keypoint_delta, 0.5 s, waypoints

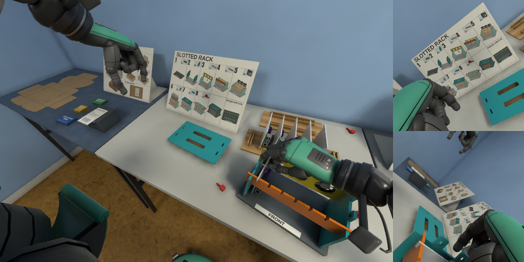R 173 350 233, -33 81 48, -61 -57 54, 5, tips 15 33 124, 15 63 126, 7 44 74, -10 41 66, -21 39 60. L -170 164 359, 0 100 -1, -47 -1 -88, 36, tips 15 -12 125, 15 -82 125, 6 -44 74, -10 -40 66, -21 -39 59. Base. Head 28 37. Camera 1289, -4 69 72, 100 6 0

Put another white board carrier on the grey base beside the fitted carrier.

R500479500497497502502502497i501498499m500500499r500500499l500500500 Lt500500500i500500500m500500500r500500500l500500500 B500500500
